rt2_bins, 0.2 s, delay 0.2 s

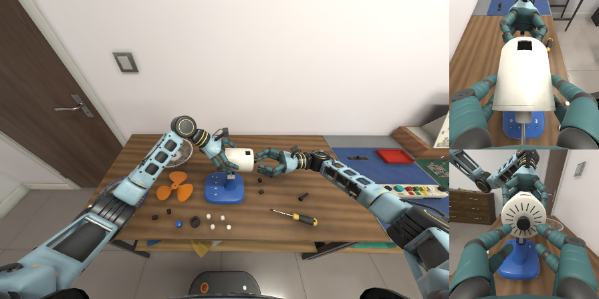R 500 -144 210, 3 100 -9, 99 -2 10, 37, tips 19 -26 131, 19 27 131, -19 27 131, -19 -27 131. L 500 -29 233, -1 -71 -71, -100 2 -1, 77, tips 19 46 130, 19 -47 131, -19 -48 131, -19 48 131. Base. Head 0 47. Camera 132 -1 681, 68 0 -73, 0 -100 0

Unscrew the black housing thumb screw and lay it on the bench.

0 129 129 128 128 128 128 171 128 128 128 128 128 128 128 128 128 128 128 128 128 128 128 128 128 128 113 128 128 128 128 128 128 128 128 128 128 128 128 128 128 128 128 128
